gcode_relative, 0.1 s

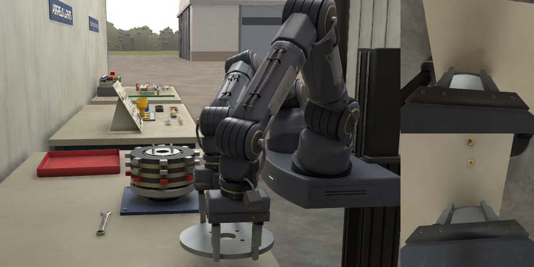R 371 343 900, -1 7 -100, -100 -1 1, 63. L 368 548 908, 0 -8 -100, 100 1 0, 62. Base. Camera 520 1378 1289, -10 -98 -18, -99 10 0

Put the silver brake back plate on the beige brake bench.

T1 G91 G1 X0.0 Y-0.1 Z-16.3 A0.0 B0.0 C0.0 S62.2
T2 G91 G1 X0.0 Y-0.2 Z-16.7 A0.0 B0.0 C0.0 S61.4
